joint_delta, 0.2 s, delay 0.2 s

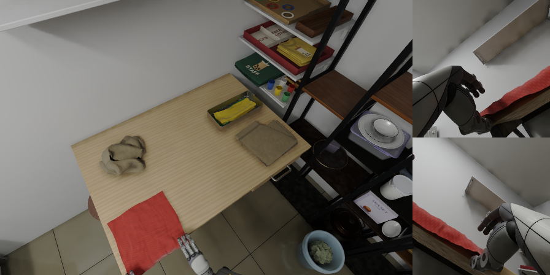R joints 9 17 -51 53 -121 -75 151, 557 -126 10, 98 -2 -22, 22 0 98, 55, tips 13 15 134, 25 86 135, 7 87 135, -11 87 131. L joints 18 20 -70 52 -103 -83 149, 565 113 13, 97 -2 -22, -22 0 -98, 55, tips 13 -15 134, 25 -86 135, 6 -86 136, -12 -87 132. Torso joints 841. Base. Camera 379 -106 1087, 45 -34 -83, -59 -81 2

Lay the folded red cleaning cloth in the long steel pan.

R490512499535505508482499t500500500i500500500m500500500r500500500 L496511500530501503482499t500500500i500500500m500500500r500500500 B500500500
